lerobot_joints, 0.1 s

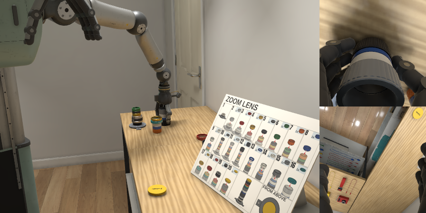R joints 135 -2 -116 81 -71 48 81, 515 45 1348, 0 0 -100, 0 100 0, 126, tips 0 -75 145, 23 74 147, 0 74 147, -23 74 147. L joints -14 84 -107 49 35 29 -87, -46 798 880, -1 -1 -100, 95 -30 -1, 54, tips 0 35 145, 23 -33 147, 0 -37 147, -23 -33 147. Torso joints 920. Base. Camera 1231 -270 1363, -75 61 -24, 64 77 -5
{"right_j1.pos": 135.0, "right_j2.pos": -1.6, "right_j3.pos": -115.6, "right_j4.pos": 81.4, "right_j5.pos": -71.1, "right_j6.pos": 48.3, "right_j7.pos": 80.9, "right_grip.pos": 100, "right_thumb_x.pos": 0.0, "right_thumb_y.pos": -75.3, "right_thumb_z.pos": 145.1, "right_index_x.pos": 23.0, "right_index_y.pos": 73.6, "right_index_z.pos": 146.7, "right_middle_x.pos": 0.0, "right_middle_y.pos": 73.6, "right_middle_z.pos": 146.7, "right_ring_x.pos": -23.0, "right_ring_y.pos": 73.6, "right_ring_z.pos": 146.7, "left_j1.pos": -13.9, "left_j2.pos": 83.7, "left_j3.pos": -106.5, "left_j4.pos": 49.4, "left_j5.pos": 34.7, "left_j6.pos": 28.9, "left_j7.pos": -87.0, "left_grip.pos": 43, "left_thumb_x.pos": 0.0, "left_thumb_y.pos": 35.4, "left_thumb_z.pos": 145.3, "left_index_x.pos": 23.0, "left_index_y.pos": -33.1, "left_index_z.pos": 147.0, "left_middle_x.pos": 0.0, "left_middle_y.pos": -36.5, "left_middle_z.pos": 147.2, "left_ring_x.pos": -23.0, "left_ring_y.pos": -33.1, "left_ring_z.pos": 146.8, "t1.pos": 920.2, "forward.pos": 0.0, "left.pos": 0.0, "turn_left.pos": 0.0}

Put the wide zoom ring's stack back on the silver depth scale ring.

{"right_j1.pos": 135.0, "right_j2.pos": -1.6, "right_j3.pos": -115.6, "right_j4.pos": 81.4, "right_j5.pos": -71.1, "right_j6.pos": 48.3, "right_j7.pos": 80.9, "right_grip.pos": 100, "right_thumb_x.pos": 0.0, "right_thumb_y.pos": -75.3, "right_thumb_z.pos": 145.1, "right_index_x.pos": 23.0, "right_index_y.pos": 73.6, "right_index_z.pos": 146.8, "right_middle_x.pos": 0.0, "right_middle_y.pos": 73.6, "right_middle_z.pos": 146.8, "right_ring_x.pos": -23.0, "right_ring_y.pos": 73.6, "right_ring_z.pos": 146.8, "left_j1.pos": -13.8, "left_j2.pos": 83.7, "left_j3.pos": -106.5, "left_j4.pos": 49.5, "left_j5.pos": 34.5, "left_j6.pos": 28.9, "left_j7.pos": -87.0, "left_grip.pos": 32, "left_thumb_x.pos": 0.0, "left_thumb_y.pos": 27.3, "left_thumb_z.pos": 143.4, "left_index_x.pos": 23.0, "left_index_y.pos": -27.4, "left_index_z.pos": 146.0, "left_middle_x.pos": 0.0, "left_middle_y.pos": -32.5, "left_middle_z.pos": 146.1, "left_ring_x.pos": -23.0, "left_ring_y.pos": -28.2, "left_ring_z.pos": 146.8, "t1.pos": 920.2, "forward.pos": 0.1, "left.pos": 0.0, "turn_left.pos": 0.0}
